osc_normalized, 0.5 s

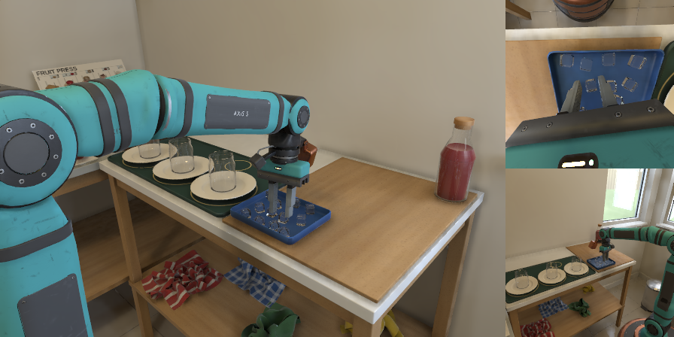R 594 -12 53, -13 -1 -99, -8 100 0, 31. Camera -60 -451 500, 72 57 -40, 61 -79 -4

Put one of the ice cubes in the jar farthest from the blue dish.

[0.005, 0.000, -0.021, 0.000, 0.000, 0.000, 0.43]
